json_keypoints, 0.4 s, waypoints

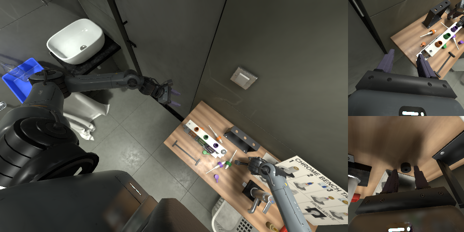R 505 -361 929, 27 -32 -91, 76 66 0, 42. L 469 240 1116, 47 -57 -67, -77 -64 0, 61. Base. Camera 200 34 1816, 24 21 -95, 66 -76 0
{"right": {"points": [472.0, -323.3, 1037.7, 481.2, -381.8, 928.8, 527.9, -341.2, 928.6]}, "left": {"points": [412.0, 308.4, 1196.3, 437.8, 214.2, 1115.7, 499.9, 265.9, 1115.6]}, "base": [0.0, 0.0, 0.000]}

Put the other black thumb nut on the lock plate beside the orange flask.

{"right": {"points": [473.7, -325.7, 1025.6, 483.1, -384.1, 916.7, 529.8, -343.4, 916.6]}, "left": {"points": [412.0, 308.5, 1196.2, 437.8, 214.3, 1115.6, 499.9, 266.0, 1115.6]}, "base": [0.1, -0.1, 0.000]}
